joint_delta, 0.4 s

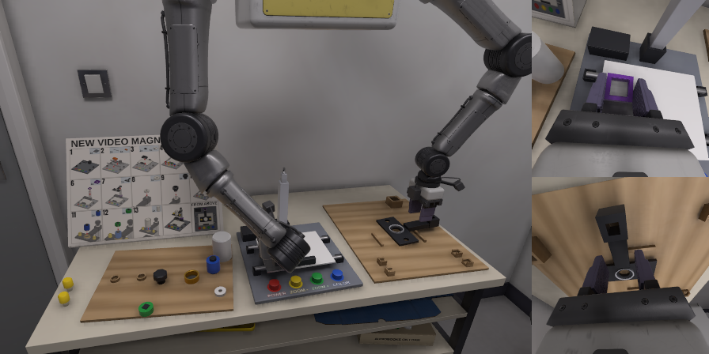R joints -21 59 -64 92 3 -32 -14, 17 -408 72, 0 -1 -100, -100 4 0, 42. L joints -9 10 -112 54 -64 -91 -40, -5 82 60, 87 -2 -49, -3 -100 0, 42. Torso joints 650. Base. Camera -713 288 584, 88 -24 -41, -25 -97 1

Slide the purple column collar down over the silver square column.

L509537499599492471445492 B500500500
